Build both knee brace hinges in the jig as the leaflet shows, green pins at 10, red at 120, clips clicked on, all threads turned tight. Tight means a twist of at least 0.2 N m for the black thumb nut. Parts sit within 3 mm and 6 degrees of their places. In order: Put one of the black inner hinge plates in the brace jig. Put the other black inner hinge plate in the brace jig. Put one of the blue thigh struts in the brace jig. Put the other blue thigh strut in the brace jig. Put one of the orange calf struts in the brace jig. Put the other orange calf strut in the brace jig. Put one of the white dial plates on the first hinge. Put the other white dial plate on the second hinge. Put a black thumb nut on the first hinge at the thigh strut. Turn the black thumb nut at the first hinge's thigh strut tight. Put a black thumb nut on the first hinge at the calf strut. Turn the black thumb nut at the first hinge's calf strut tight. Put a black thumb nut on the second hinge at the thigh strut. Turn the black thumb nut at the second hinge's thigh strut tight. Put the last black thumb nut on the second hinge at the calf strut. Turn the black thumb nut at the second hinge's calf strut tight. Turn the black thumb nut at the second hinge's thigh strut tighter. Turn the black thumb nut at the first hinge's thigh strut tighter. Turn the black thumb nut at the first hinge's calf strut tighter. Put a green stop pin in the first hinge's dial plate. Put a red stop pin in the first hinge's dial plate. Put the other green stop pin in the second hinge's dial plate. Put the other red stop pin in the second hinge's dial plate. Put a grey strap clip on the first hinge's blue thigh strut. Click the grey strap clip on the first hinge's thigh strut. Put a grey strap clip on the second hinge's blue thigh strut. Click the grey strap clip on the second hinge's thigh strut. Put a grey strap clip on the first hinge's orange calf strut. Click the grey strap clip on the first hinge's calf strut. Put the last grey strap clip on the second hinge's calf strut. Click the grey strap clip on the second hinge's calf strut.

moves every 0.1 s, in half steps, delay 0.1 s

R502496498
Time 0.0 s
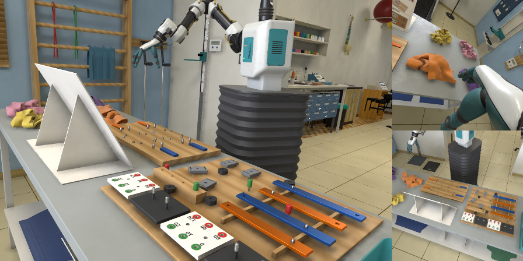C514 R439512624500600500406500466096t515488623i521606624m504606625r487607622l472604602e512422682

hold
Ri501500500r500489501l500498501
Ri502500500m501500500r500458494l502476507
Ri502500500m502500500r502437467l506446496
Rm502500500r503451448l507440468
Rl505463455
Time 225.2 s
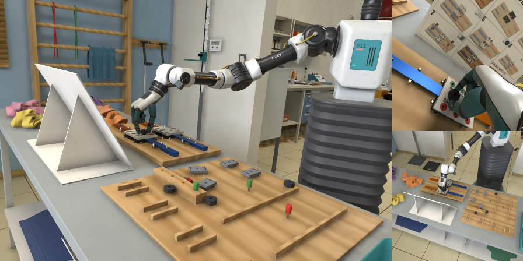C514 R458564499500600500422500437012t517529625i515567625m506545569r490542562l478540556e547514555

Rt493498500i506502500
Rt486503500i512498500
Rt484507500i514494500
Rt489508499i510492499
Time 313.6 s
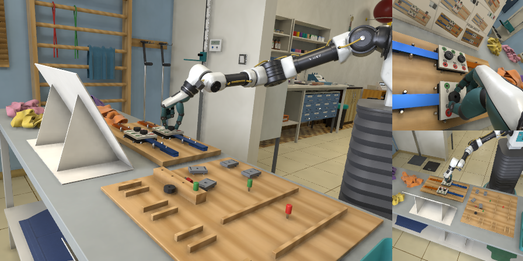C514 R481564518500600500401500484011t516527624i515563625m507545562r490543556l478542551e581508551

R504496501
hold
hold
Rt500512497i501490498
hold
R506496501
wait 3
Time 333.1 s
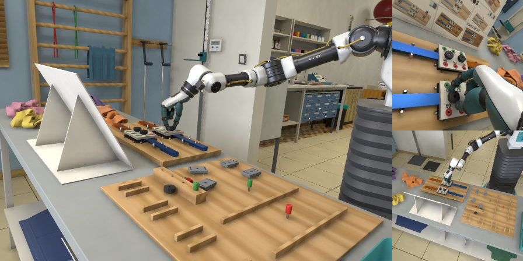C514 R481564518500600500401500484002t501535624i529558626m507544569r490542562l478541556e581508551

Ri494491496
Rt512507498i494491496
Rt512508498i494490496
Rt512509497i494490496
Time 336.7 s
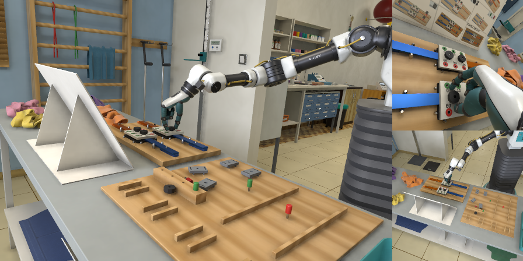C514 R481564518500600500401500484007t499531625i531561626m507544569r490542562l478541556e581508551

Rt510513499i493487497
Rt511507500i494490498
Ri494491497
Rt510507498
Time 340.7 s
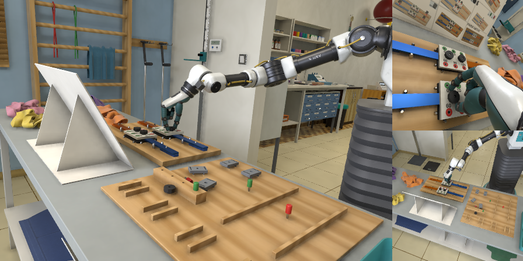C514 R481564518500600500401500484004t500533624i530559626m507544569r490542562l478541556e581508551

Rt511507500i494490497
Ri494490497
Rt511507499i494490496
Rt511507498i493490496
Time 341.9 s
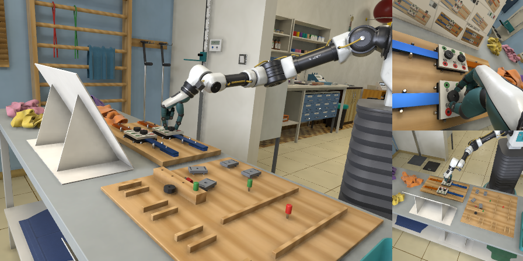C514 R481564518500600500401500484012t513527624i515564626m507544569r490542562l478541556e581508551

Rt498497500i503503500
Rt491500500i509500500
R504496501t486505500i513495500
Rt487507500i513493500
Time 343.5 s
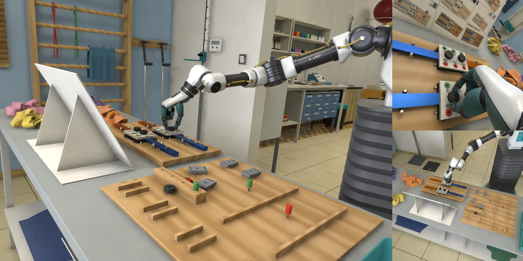C514 R481564518500600500401500484010t512528625i518563626m507544569r490542562l478541556e581508551

hold
Rt502498500i499503500
Rt500496500i499506500
Rt498496500i501505500
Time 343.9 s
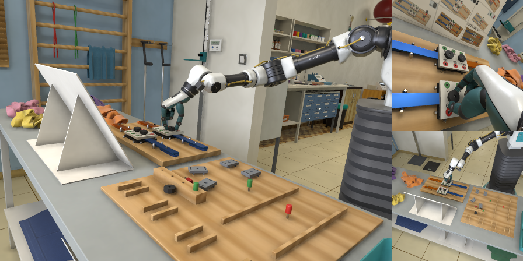C514 R481564518500600500401500484013t515527625i515564626m507544569r490542562l478541556e581508551

Rt493499500i506502500
Rt487503500i512497500
Rt486507500i514493500
Rt491508500i510492500
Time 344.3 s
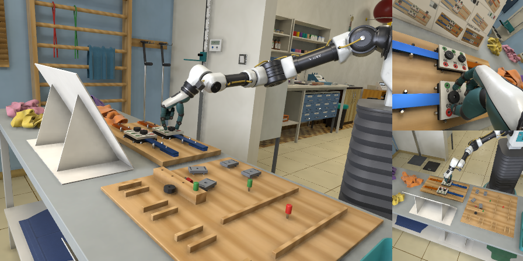C514 R481564518500600500401500484014t505526625i525566626m507544569r490542562l478541556e581508551

Rt499509499i501492499
Rt507511499i495489498
Rt510512498i493488496
Rt510507499i494491497
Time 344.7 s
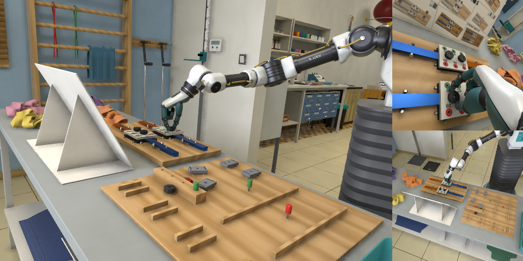C514 R481564518500600500401500484001t501535624i529558626m507544569r490542562l478541556e581508551

Rt510506499
Rt511506499i495491497
Rt511508498i494491496
Rt512508498i494491496
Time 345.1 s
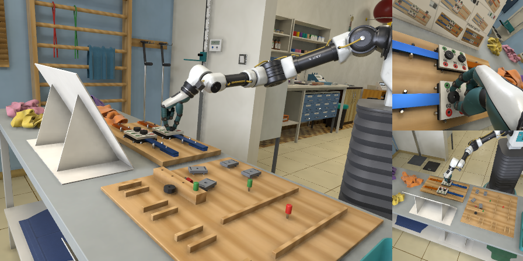C514 R481564518500600500401500484004t504532624i526559626m507544569r490542562l478541556e581508551

Rt512510497i494491496
Rt512511497i495490496
Rt511512496i496489496
Ri497488496
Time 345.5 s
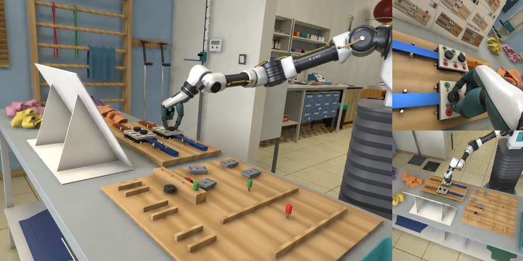C514 R481564518500600500401500484010t511529625i519562626m507544569r490542562l478541556e581508551

Rt504499500i497502500
Rt502497500i499505500
Rt501496500i500505500
Rt496498500i504503500
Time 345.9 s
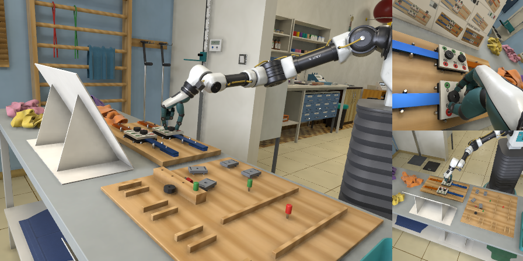C514 R481564518500600500401500484015t515525625i516566626m507544569r490542562l478541556e581508551

Rt490501500i510499500
Rt485505500i513495500
Rt487507500i511493500
Rt495509499i504492499
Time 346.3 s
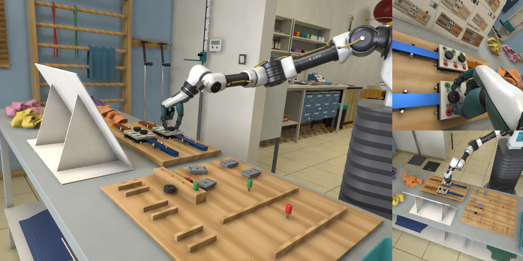C514 R481564518500600500401500484013t502527625i528564626m507544569r490542562l478541556e581508551

Rt504511499i497490498
Rt510513499i494488497
Rt511508499i494490497
Ri495491497
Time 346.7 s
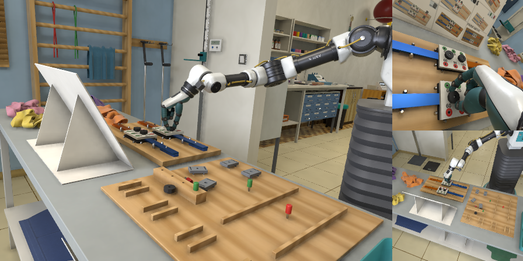C514 R481564518500600500401500484002t502534625i528558626m507544569r490542562l478541556e581508551

Rt511507499i495491497
Rt511508498i494491496
Rt512508498i494491496
Rt513509497i494491496
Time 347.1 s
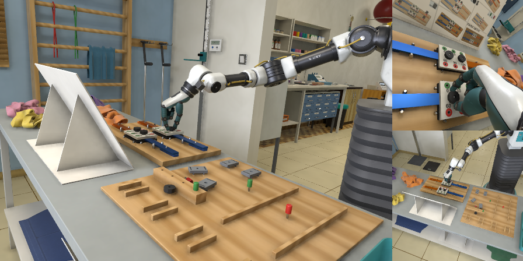C514 R481564518500600500401500484006t504532624i525560626m507544569r490542562l478541556e581508551

Ri494490496
Rt512512496i495489496
hold
Rt504500500i497501500
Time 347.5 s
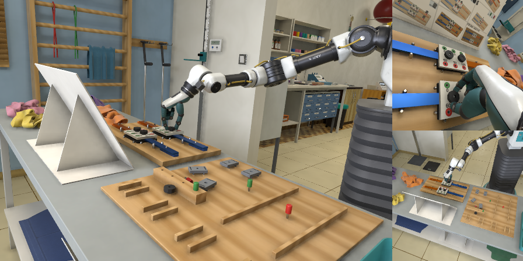C514 R481564518500600500401500484011t513528624i517562626m507544569r490542562l478541556e581508551

Rt502498500i498504500
Rt502496500i499505500
Rt499497500i502504500
Rt493500500i508501500
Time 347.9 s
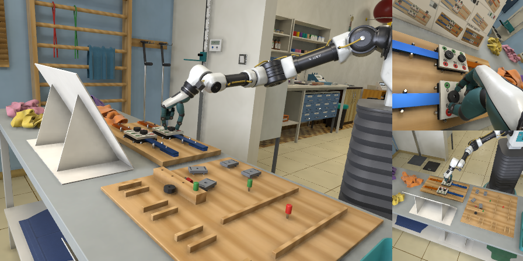C514 R481564518500600500401500484017t514524625i516567626m507544569r490542562l478541556e581508551

Rt487504500i513497500
Rt486507500i513493500
Rt492508499i508492499
Rt501510499i500491498
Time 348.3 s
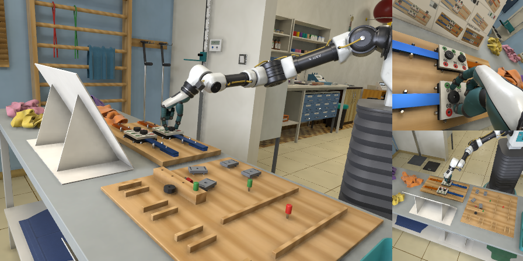C514 R481564518500600500401500484008t499530625i531561626m507544569r490542562l478541556e581508551

Rt508512499i494488498
Rt510512499i493488497
Rt511508499i494490497
Ri494491496
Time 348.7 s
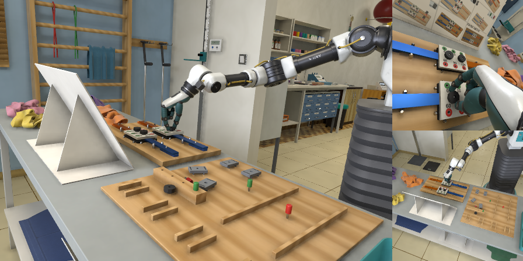C514 R481564518500600500401500484002t501534624i528558626m507544569r490542562l478541556e581508551

Rt511507498i494491496
Rt512508498i494491496
Rt512509497i494490496
Rt512510497i494490496
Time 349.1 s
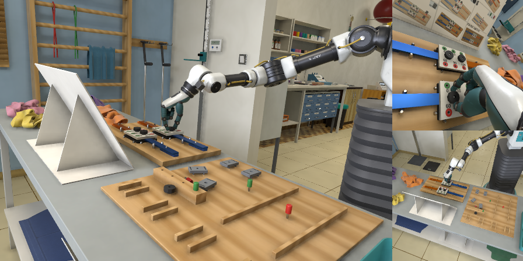C514 R481564518500600500401500484007t506530624i523561626m507544569r490542562l478541556e581508551

Rt512511497i495489496
Rt511512497i497488496
Ri498488496
Rt504499500i498502500
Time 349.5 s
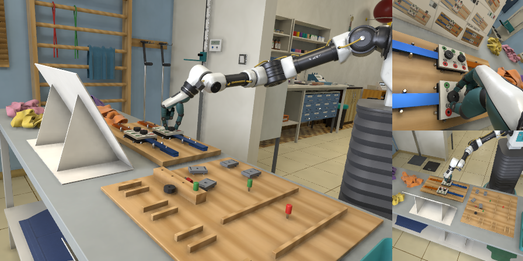C514 R481564518500600500401500484010t512528625i517563626m507544569r490542562l478541556e581508551

Rt502496500i499505500
Rt501496500i501505500
Rt495498500i505502500
Rt489502500i511498500
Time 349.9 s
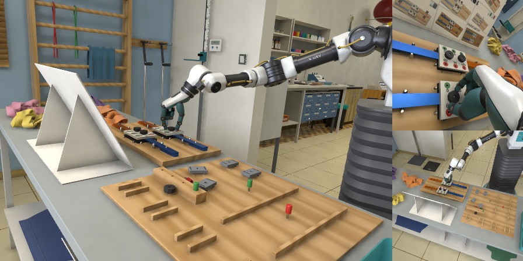C514 R481564518500600500401500484017t513524625i517568626m507544569r490542562l478541556e581508551

Rt486506500i514494500
R504496501t489508500i510493500
Rt497509499i503492499
Rt505511499i496489498
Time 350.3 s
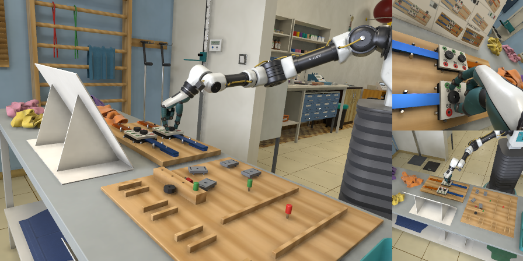C514 R481564518500600500401500484006t499532625i531560626m507544569r490542562l478541556e581508551

Rt510512498i493487496
Rt511507499i494490497
hold
Rt511507499i494491496
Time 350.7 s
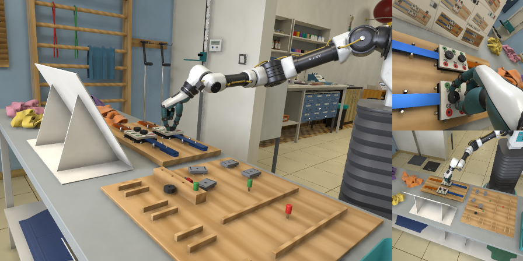C514 R481564518500600500401500484003t503533624i528559626m507544569r490542562l478541556e581508551

Rt511508498i494491496
Rt511509498i493490496
Rt512510497i494490496
Ri494489496
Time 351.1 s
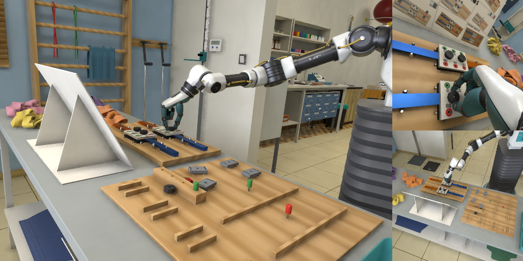C514 R481564518500600500401500484008t507530625i523562626m507544569r490542562l478541556e581508551

Rt510512496
Rt509513496i497488496
Rt503500500i497501500
Rt502497500i499504500
